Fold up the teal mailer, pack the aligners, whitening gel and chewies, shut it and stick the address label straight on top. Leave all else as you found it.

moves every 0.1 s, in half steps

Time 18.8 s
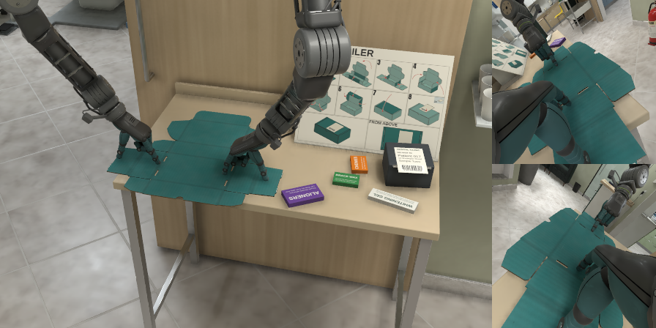C536 R494749577501600500404501527071t516488623i515604624m506544574r490540566e534631521 L418750599499600501403498526073t516513623i515393623m506456574r490460566e361621589

Li501511503
Lt500499500
Ri504488503
hold
Li500512503
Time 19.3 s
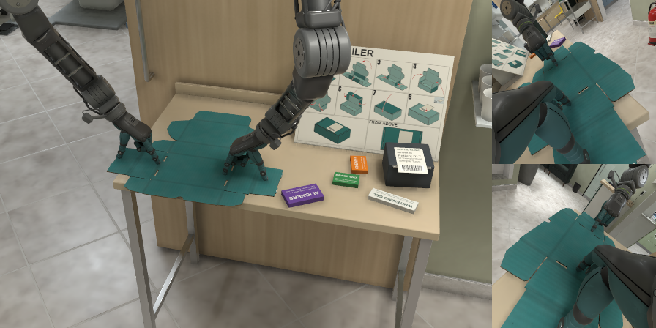C536 R494749577501600500404501527070t515488623i515602625m506544574r490540566e534631521 L418750599499600501403498526072t515512623i515394623m506456574r490460566e361621589

Li500514503
R504510489 Li501515504
R503504492 L493500499
R502496490 L496492500
R497484488 L506484499
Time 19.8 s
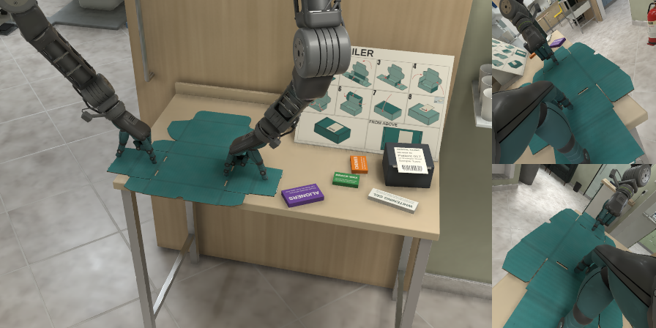C536 R494748576502600499404502527067t515488623i518595627m506544574r490540566e534630520 L417748599498600501404497526066t515512623i516405627m506456574r490460566e360620590

R486474480501500493500 L527478497
R465468461502504490500i499505499 L558480493i500494499
R444472435501504488500i497512497e452456443 L583486489i499488497e534518474
R431476415503506488500i497512497e433448440 L602494487i499488497e557528461
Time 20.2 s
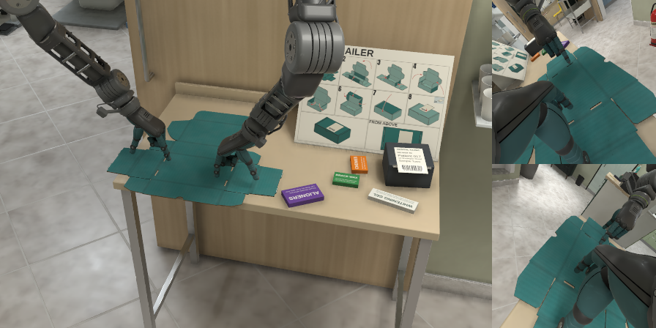C536 R486742566509600500405508529069t515488623i517600625m506544574r490540566e529624511 L430745597497600501404497526068t516511623i516399625m506456574r490460566e362621587

R425478407505506487500i498508497e424440442 L602498489500498500500e567530459
R423478407505506487500e421438450 L582500492
R429482416505506487500e433446462 L552500494t500501500
R446486434504506489500e456460476 L523500498
